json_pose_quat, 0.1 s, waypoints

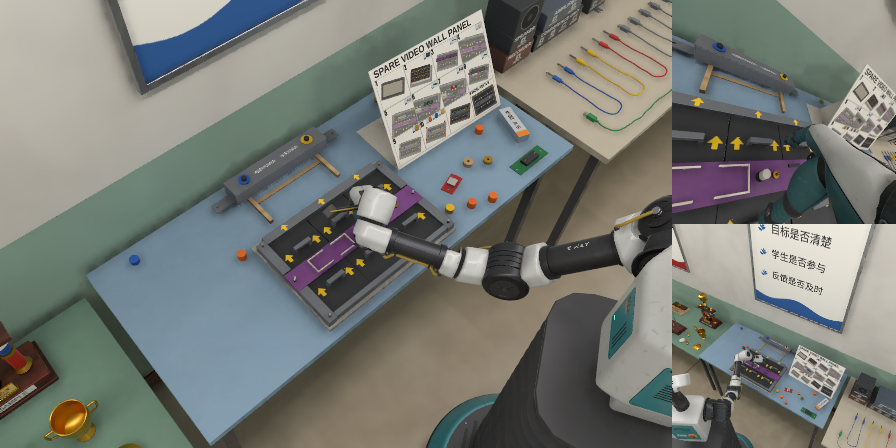R 610 -295 104, 0 0 -100, 48 -88 0, 96, tips 15 -11 123, 23 100 126, 6 105 125, -10 40 66, -22 39 59. Base. Camera 369 559 1367, 19 -53 -82, -95 -32 -1
{"arm": {"position": [0.610, -0.295, 0.104], "rotation": [0.000, -0.970, -0.245, 0.000], "gripper": 0.096, "thumb": [0.015, -0.011, 0.123], "index": [0.023, 0.100, 0.126], "middle": [0.006, 0.105, 0.125], "ring": [-0.010, 0.040, 0.066], "little": [-0.022, 0.039, 0.059]}, "base": [0.000, 0.000, 0.000]}

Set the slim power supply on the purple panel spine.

{"arm": {"position": [0.601, -0.310, 0.104], "rotation": [0.000, -0.977, -0.215, 0.000], "gripper": 0.078, "thumb": [0.015, 0.006, 0.125], "index": [0.023, 0.092, 0.126], "middle": [0.006, 0.094, 0.125], "ring": [-0.010, 0.041, 0.066], "little": [-0.021, 0.039, 0.059]}, "base": [-0.001, 0.000, 0.000]}
